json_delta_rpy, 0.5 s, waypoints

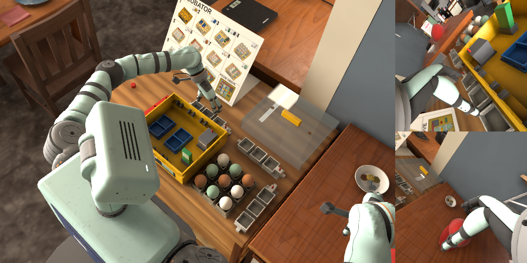R 380 -412 1232, 0 0 -100, 100 0 0, 81, tips 13 -10 103, 18 89 104, 3 90 105. L 564 188 925, 0 -1 -100, 0 100 -1, 79, tips 12 6 104, 18 -85 105, 3 -85 105. Base. Camera -65 -332 1999, 40 37 -84, 67 -74 0

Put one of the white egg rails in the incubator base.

{"right": {"position": {"x": 0.5, "y": -0.4, "z": -0.5}, "rotation": {"roll": 0.1, "pitch": 0.1, "yaw": 0.0}}, "left": {"position": {"x": -1.0, "y": 3.3, "z": -18.5}, "rotation": {"roll": 0.3, "pitch": -0.1, "yaw": -0.2}, "grip": 1.00, "thumb": {"thumb_x": 0.1, "thumb_y": 3.9, "thumb_z": -0.8}, "index": {"index_x": -0.1, "index_y": -3.1, "index_z": -0.8}, "middle": {"middle_x": 0.0, "middle_y": -4.1, "middle_z": -0.2}}, "base": {"forward": 0.1, "left": -0.1, "turn_left": 0.0}}
